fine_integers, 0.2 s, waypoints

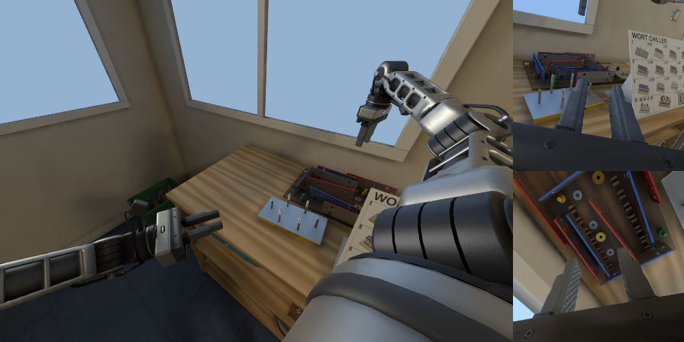R 266 -708 1058, 0 0 -100, 9 100 0, 42. L 360 -158 999, -32 -95 0, -95 32 0, 25. Base. Camera 105 -58 1329, 60 -54 -59, -67 -75 0
26593,-70787,105776,1382,31358,29,4178,36025,-15758,99921,9630,-13464,9700,2454,0,0,0

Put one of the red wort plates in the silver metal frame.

25865,-69198,104076,6939,30609,21,4198,36046,-15747,99894,9633,-13481,9794,2454,4,2,-5
